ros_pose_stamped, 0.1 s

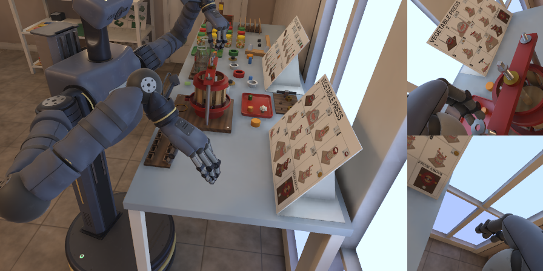R 478 -248 203, 0 0 -100, 100 0 0, 96, tips 15 -12 123, 21 106 124, 4 106 125, -13 107 122, -28 104 102. L 303 388 264, 1 0 -100, -91 42 -1, 16, tips 14 -31 125, 24 -61 125, 6 -62 126, -10 -42 56, -22 -42 50. Base. Camera 684 -750 689, -27 76 -59, 93 37 4
right_pose: {position: {x: 0.4776, y: -0.2481, z: 0.2029}, orientation: {x: -0.707, y: -0.707, z: 0.000, w: 0.000}}
right_gripper: {position: 0.0960}
right_thumb: {thumb_x: 0.0149, thumb_y: -0.0120, thumb_z: 0.1231}
right_index: {index_x: 0.0211, index_y: 0.1056, index_z: 0.1242}
right_middle: {middle_x: 0.0039, middle_y: 0.1063, middle_z: 0.1253}
right_ring: {ring_x: -0.0125, ring_y: 0.1067, ring_z: 0.1216}
right_little: {little_x: -0.0281, little_y: 0.1044, little_z: 0.1022}
left_pose: {position: {x: 0.3027, y: 0.3884, z: 0.2643}, orientation: {x: -0.539, y: 0.842, z: -0.001, w: 0.005}}
left_gripper: {position: 0.0160}
left_thumb: {thumb_x: 0.0141, thumb_y: -0.0307, thumb_z: 0.1247}
left_index: {index_x: 0.0236, index_y: -0.0612, index_z: 0.1255}
left_middle: {middle_x: 0.0057, middle_y: -0.0622, middle_z: 0.1260}
left_ring: {ring_x: -0.0105, ring_y: -0.0424, ring_z: 0.0558}
left_little: {little_x: -0.0221, little_y: -0.0419, little_z: 0.0505}
base: {forward: 0.0000, left: 0.0000, turn_left: 0.000}

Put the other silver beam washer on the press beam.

right_pose: {position: {x: 0.4782, y: -0.2478, z: 0.2027}, orientation: {x: -0.708, y: -0.707, z: 0.000, w: 0.000}}
left_pose: {position: {x: 0.3019, y: 0.3878, z: 0.2512}, orientation: {x: -0.536, y: 0.844, z: -0.002, w: 0.001}}
left_gripper: {position: 0.0010}
left_thumb: {thumb_x: 0.0143, thumb_y: -0.0398, thumb_z: 0.1225}
left_index: {index_x: 0.0227, index_y: -0.0568, index_z: 0.1242}
left_middle: {middle_x: 0.0059, middle_y: -0.0582, middle_z: 0.1240}
left_ring: {ring_x: -0.0107, ring_y: -0.0426, ring_z: 0.0556}
left_little: {little_x: -0.0217, little_y: -0.0419, little_z: 0.0504}
base: {forward: 0.0000, left: 0.0000, turn_left: -0.001}
